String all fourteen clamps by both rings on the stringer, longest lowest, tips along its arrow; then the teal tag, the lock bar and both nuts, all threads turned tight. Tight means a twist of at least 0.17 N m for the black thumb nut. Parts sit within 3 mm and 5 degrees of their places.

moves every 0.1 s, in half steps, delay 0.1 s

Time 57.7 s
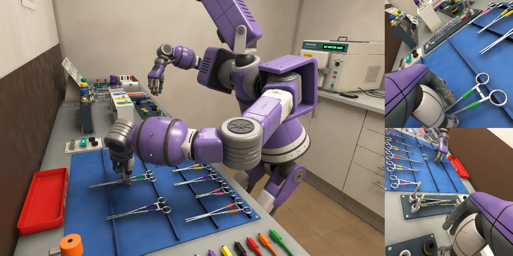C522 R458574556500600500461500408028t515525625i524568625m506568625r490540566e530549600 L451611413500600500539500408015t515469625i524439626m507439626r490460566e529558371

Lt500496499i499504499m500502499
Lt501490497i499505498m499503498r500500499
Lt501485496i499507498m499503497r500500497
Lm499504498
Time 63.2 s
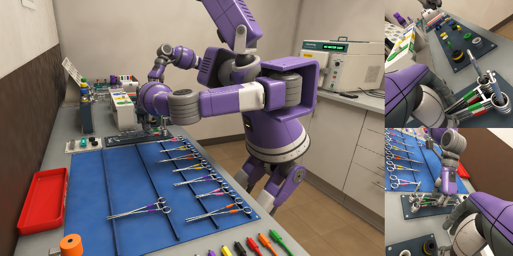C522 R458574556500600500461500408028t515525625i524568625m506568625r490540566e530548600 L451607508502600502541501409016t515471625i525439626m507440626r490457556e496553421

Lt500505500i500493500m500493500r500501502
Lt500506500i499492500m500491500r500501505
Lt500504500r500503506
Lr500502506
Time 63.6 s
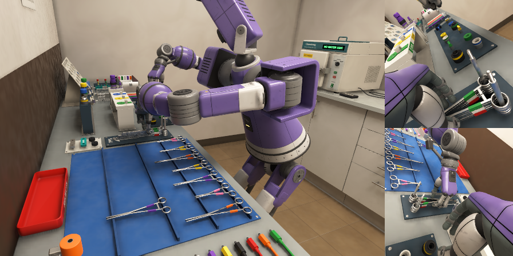C522 R458574556500600500461500408028t515525625i524568625m506568625r490540566e530548600 L451606508502600502541501409027t515475625i524433626m507433625r490458558e496553421

Lr500501505
hold
Lt500499500r500500502
hold
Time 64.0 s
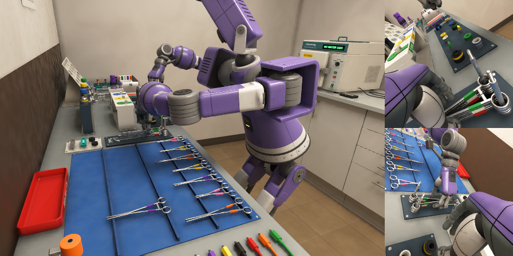C522 R458574556500600500461500408028t515525625i524568625m506568625r490540566e530548600 L451606508502600502541501409032t515477625i524430626m507430625r490460565e496552421

L501498497
L507478489e500480485
L516460478
L534468454
L552488431
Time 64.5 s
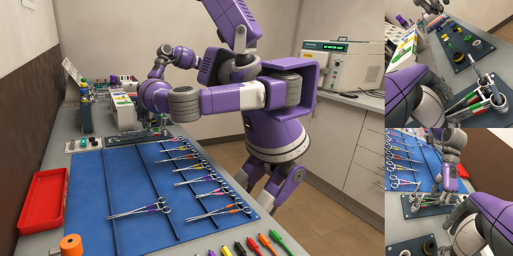C522 R457574556500600500461500408028t515525625i524568625m506568625r490540566e530548600 L452602505502600502541501409031t515476625i524430626m507430625r490460566e496549417

L562500417498502501500
L562502417e538490408
L564502417e544490413
L564502417e552492412
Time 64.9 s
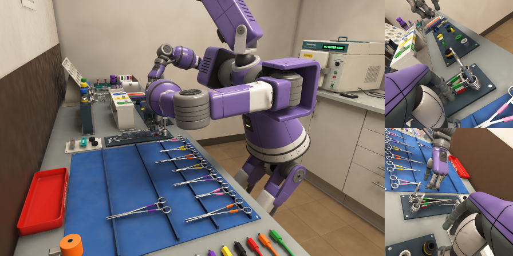C522 R458574556500600500461500408028t515525625i524568625m506568625r490540566e530548600 L464601490501600501540501409031t515476625i524430626m507430625r490460566e502547399

L564502417500502500500e558496417
L564502417
L564502417497502499500
L564502417497502499500
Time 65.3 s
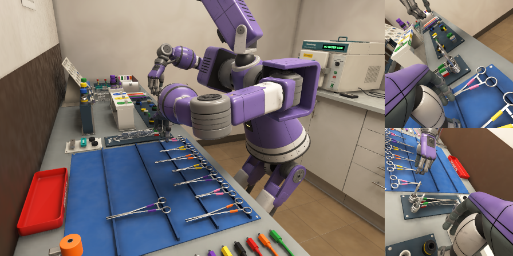C522 R458574556500600500461500408028t515525625i524568625m506568625r490540566e530548600 L477601473500600501540501408031t515476625i524430626m507430625r490460566e514546381

L561510420
L556520424e581498443
L543528442e563504461
L526530464498502501500
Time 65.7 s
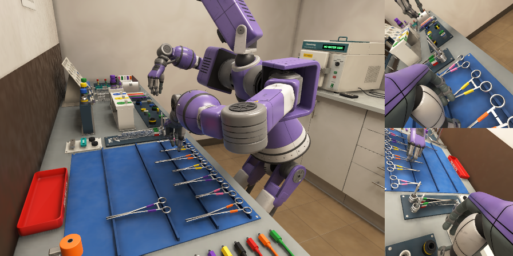C522 R458574556500600500461500408028t515525625i524568625m506568625r490540566e530548600 L490603456500600500539500408031t515476625i524430626m507430625r490460566e531547367

L512522486
hold
hold
L500500500
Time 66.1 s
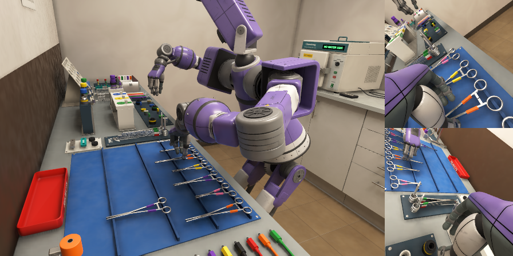C522 R458574556500600500461500408028t515525625i524568625m506568625r490540566e530548600 L493607451500600500538500408031t515476625i524430626m507430625r490460566e537548364

L500502500t500496500i500505500m500503500
L499516498t500493500i500507500m500505500
L499528498i500508500m500505500
L500522500t500494500i500508500m500506500
L500510500500498500500t500494500i500508500m500506500
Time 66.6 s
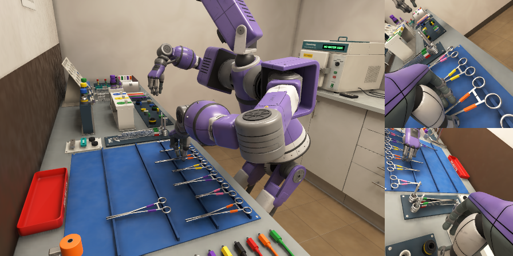C522 R458574556500600500461500408028t515525625i524568625m506568625r490540566e530548600 L493610451500600500538500408020t515470625i524436626m507434625r490460566e537550364

Lt500499499i500502499m500506500
Lm500506500
Lm500506500
Lt501493499i499506499m499501499
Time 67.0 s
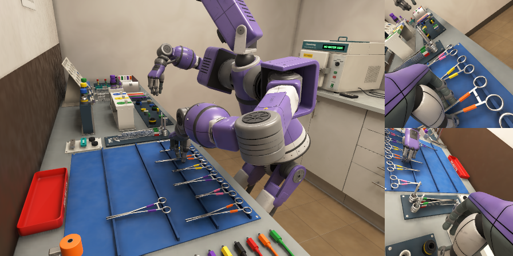C522 R458574556500600500461500408028t515525625i524568625m506568625r490540566e530548600 L493611451500600500539500408015t515470625i524439626m507440626r490460566e537551364

Lt501487498i499508499m499502498r500500498
Lt501485496i499508498m499502497r500500497
Lt501486496m500504498r500500497
Lt501487496r500500497
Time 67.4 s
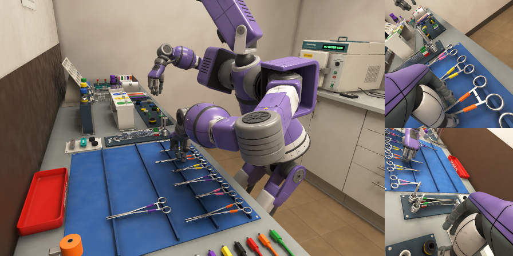C522 R458574556500600500461500408028t515525625i524568625m506568625r490540566e530548600 L493611451500600500539500408013t515469625i524440626m506441625r490460564e537551364

Lt502488497r500500497
Lr500500497
L498496501
L495470506r500499497
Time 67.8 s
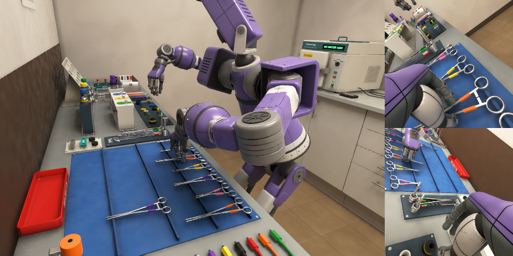C522 R458574556500600500461500408028t515525625i524568625m506568625r490540566e530548600 L493611451500600500539500408013t514469625i524441626m506440625r490460560e537551364

L490444514
L474436538500498500500
L457444562499496498500i498508497r500499499e426468544
L443450579500496500500e414470559
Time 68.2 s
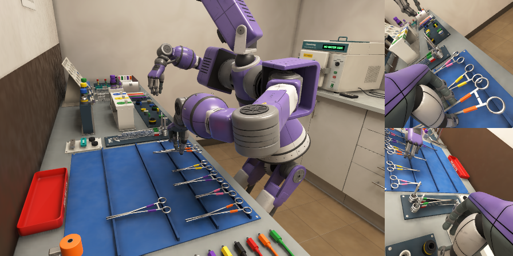C522 R458574556500600500461500408028t515525625i524568625m506568625r490540566e530548600 L491602454500600500540500408013t514469625i524441626m506441625r490459557e533547366

L441456584500496500500e415472569
L439458586500494500500r500499499e420476573
L441458586500494500500e430476577
L441458584503494501500e439478578
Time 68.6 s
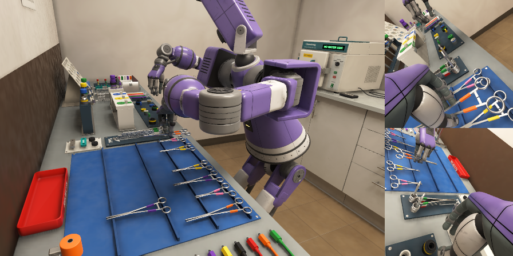C522 R458574556500600500461500408028t515525625i524568625m506568625r490540566e530548600 L478593471501600499543499410013t514469625i524441626m506441625r490458557e515541380

L437460587e443478585
R500500500500498500500 L439468584501496502500
L439472586501496502500
R500502500500500500500 L438486589
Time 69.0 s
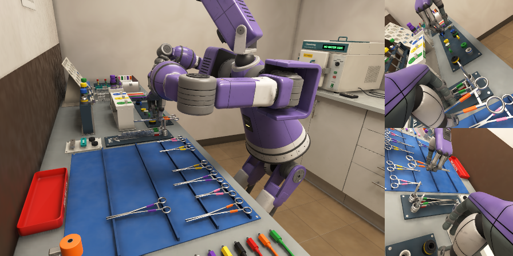C522 R457574556500600500462500408028t515525625i524568625m506568625r490540566e530548600 L466584489501600500546499411013t514469625i524441626m506441625r490457556e503536398

L441498584
L455516563e479508574
L472528536
L486524515
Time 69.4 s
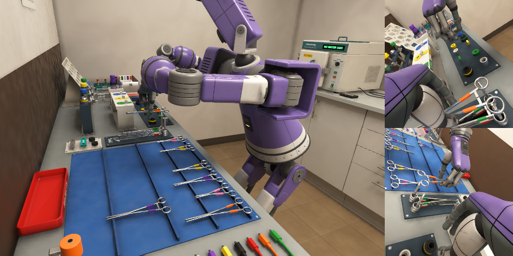C522 R457575556500600500462500408028t515525625i524568625m506568625r490540566e530548600 L454583506501600500547499411013t514469625i524441626m506441625r490457556e496537417

hold
hold
hold
hold
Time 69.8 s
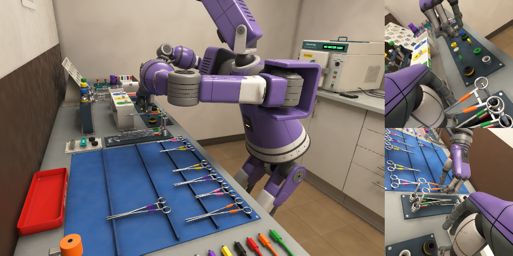C522 R458574556500600500462500408028t515525625i524568625m506568625r490540566e530548600 L452586508500600500547500412013t514469625i524441626m506441625r490457556e495538420

L499514498
L502528499
L502536499
L500534500
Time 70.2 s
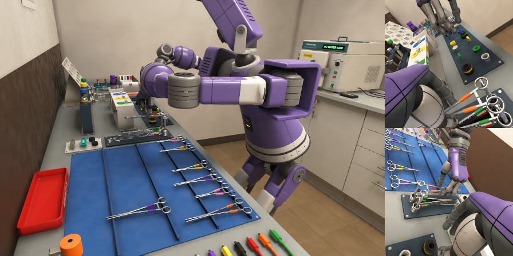C522 R457574556500600500462500408028t515525625i524568625m506568625r490540566e530548600 L453590508500600500547500412013t514469625i524441626m506441625r490457556e495540419

L500522500t503488496i499509497m500504498
hold
hold
hold
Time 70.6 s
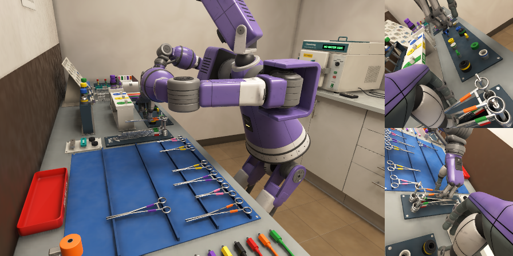C522 R457574556500600500462500408028t515525625i524568625m506568625r490540566e530548600 L453594508500600500547500412013t515469624i524441626m507441625r490457556e495543419

L497524499499500498500
L497548499
L498558501501500497500e504554505
L498548501
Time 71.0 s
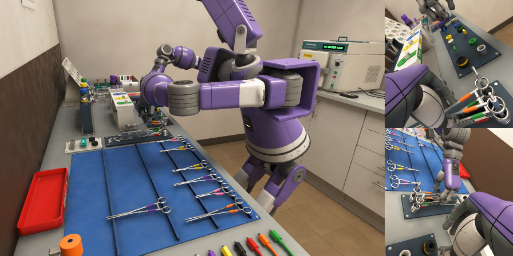C522 R457574556500600500462500408028t515525625i524568625m506568625r490540566e530548600 L452600508501600500547499411013t515469624i525441626m507441625r490457556e495545420

L500528500
L500510500500500500500
hold
hold
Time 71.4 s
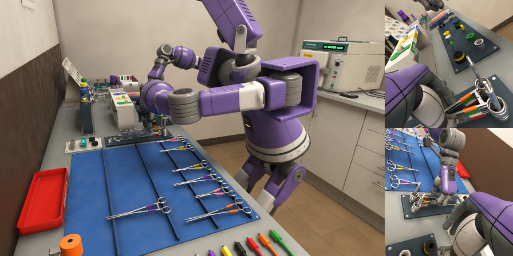C522 R458574556500600500462500408028t515525625i524568625m506568625r490540566e530548600 L452605508502600501547500411013t515469624i525441626m507441625r490457556e496552420

Lt502491498i498507498m499502499
Lt501497500i499502500m500501500
Lt500501500i500499500m500499500
Lt500501500
Lt500502500i500498500m500498500
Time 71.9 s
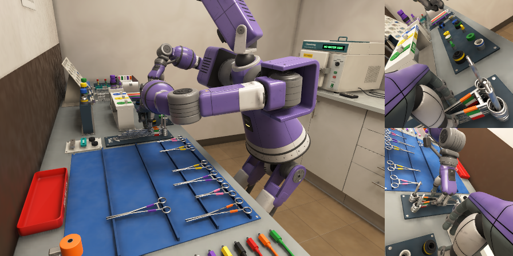C522 R458574556500600500462500408028t515525625i524568625m506568625r490540566e530548600 L452605508502600501547500411015t515470625i524440626m507440625r490457556e496552420

Lt500502500i500498500m500497500
Lt500505500i500493500m500494500r500501502
Lt500506499i500491499m500492500r500501505
Lt501503499r500501505
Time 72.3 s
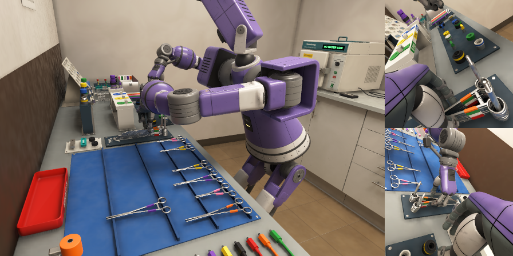C522 R458574556500600500462500408028t515525625i524568625m506568625r490540566e530548600 L452605508502600501547500411021t514473625i524437626m507437625r490458556e496552420

Lr500501506
Li500499500r500501505
Lr500501504
L501496497
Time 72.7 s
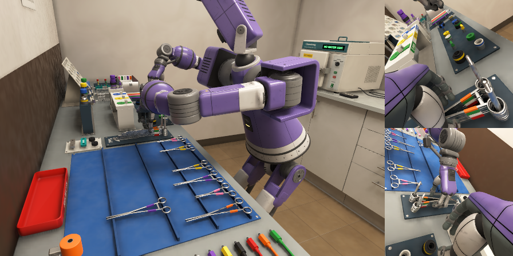C522 R457574556500600500462500408028t515525625i524568625m506568625r490540566e530548600 L452605508502600501547500411031t515476624i524430625m507431625r490459564e496552420

L507478487
L516460472
L532468442500502500500
L547490416
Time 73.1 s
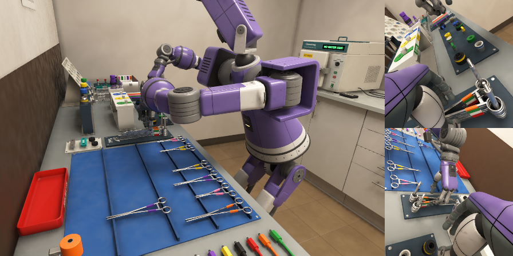C522 R457574556500600500462500408028t515525625i524568625m506568625r490540566e530548600 L454601505502600501547500412031t515476624i524430625m507430625r490460566e496550417

L553500403e537496398
L555502401499502498500e546494399
L555502403499504498500e553496403
L555504403e561498407
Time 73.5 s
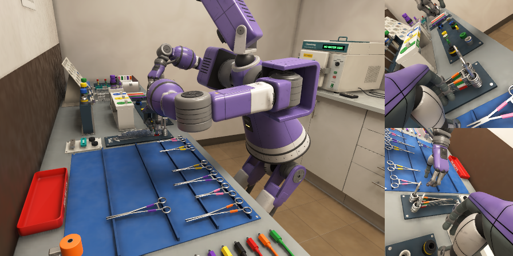C522 R457574556500600500462500408028t515525625i524568625m506568625r490540566e530548600 L464600487501600501546500411031t515476624i524430625m507430625r490460566e504548397

L555504401e568500411
L555502401499502498500e576498415
L557502400e585496418
L557504400498504501500e592496425
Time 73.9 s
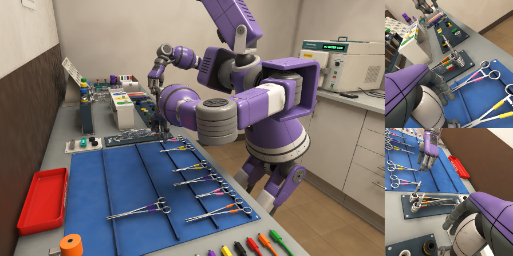C522 R457574556500600500462500408028t515525625i524568625m506568625r490540566e530548600 L475600466501600501544500410031t515476624i524430625m507430625r490460566e518548378

L555504401e600496431
L555504403e603496442
L553502403499502498500e608494449
L553502401e611494459
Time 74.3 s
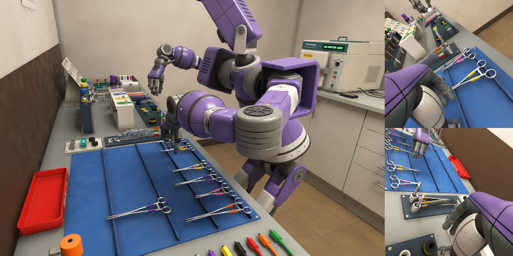C522 R457574556500600500462500408028t515525625i524568625m506568625r490540566e530548600 L487600446500600500543500410031t515476624i524430625m507430625r490460566e539547363

L553502401499502498500e612492469
L553500403
L555502403499502498500
L555502401500504500500
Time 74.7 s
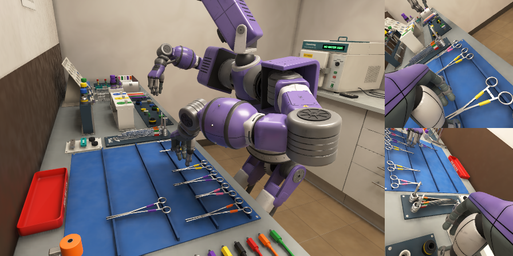C522 R457574556500600500462500408028t515525625i524568625m506568625r490540566e530548600 L498600425501600500542500409031t515476624i524430625m507430625r490460566e562546356

L553502401
L553502401497502499500
L553502401497502499500
L551504404
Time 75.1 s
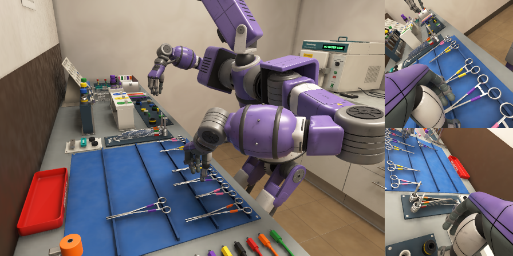C522 R458574556500600500462500408028t515525625i524568625m506568625r490540566e530548600 L509601404500600500540500408031t515476624i524430625m507430625r490460566e585544356

L553508401500502500500
L551516408
L537528432
L522534457
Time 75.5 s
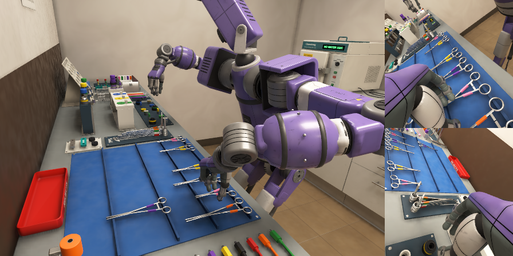C522 R458574556500600500462500408028t515525625i524568625m506568625r490540566e530548600 L520602384500600500539500408031t515476624i524430625m507430625r490460566e598541360

L510524480497502499500
hold
hold
hold
